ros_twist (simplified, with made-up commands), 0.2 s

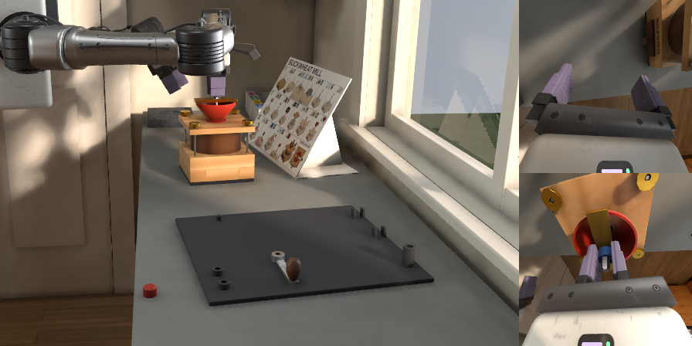R 502 -101 230, 0 0 -100, -8 -100 0, 20. L 466 166 200, 44 -22 -87, -44 -90 1, 94. Base. Camera -18 -1810 563, 34 89 -30, 94 -35 2

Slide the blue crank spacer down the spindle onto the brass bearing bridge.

right_twist: {linear: {x: 0.000, y: 0.000, z: -0.023}, angular: {x: 0.00, y: 0.00, z: 0.00}}
right_gripper: {position: 0.000}
left_twist: {linear: {x: 0.000, y: 0.000, z: 0.000}, angular: {x: 0.00, y: 0.00, z: 0.00}}
left_gripper: {position: 0.094}
cmd_vel: {linear: {x: 0.000, y: 0.000}, angular: {z: 0.00}}
